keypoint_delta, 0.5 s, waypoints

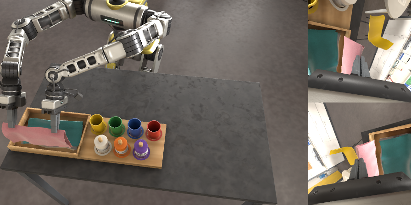R -544 836 472, -9 72 -68, 9 69 72, 2. L -376 837 451, -9 73 -68, -9 -69 -72, 2. Base. Camera 1003, 0 82 57, 100 0 0

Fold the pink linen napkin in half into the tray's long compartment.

R499503489500499500499493493 L498503489500498500499493493
